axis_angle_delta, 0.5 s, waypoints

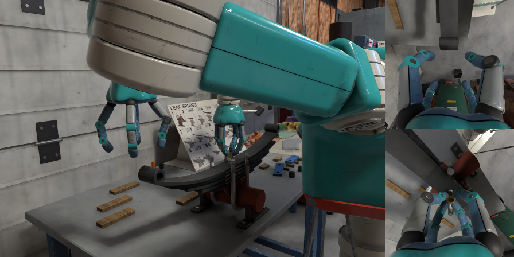R 344 30 178, 0 0 -100, 9 100 0, 13, tips 0 -13 123, 16 0 124, 0 13 123, -10 0 123. L 377 367 265, -1 -1 -100, -78 -63 1, 77, tips 0 45 123, 45 0 123, 0 -45 123, -45 0 123. Base. Camera 18 755 381, 51 -84 -17, -86 -52 -3

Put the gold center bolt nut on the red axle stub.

right position: 0.0 0.0 -0.6; rotation: 0.87 0.32 -0.39 0.1; gripper: 0.0; thumb: 0.0 0.6 -0.3; index: -1.4 0.0 -0.7; middle: 0.0 -0.9 -0.4; ring: 0.5 0.0 -0.2
left position: 0.0 0.0 0.0; gripper: 7.7; thumb: 0.0 0.0 0.0; index: 0.0 0.0 0.0; middle: 0.0 0.0 0.0; ring: 0.0 0.0 0.0
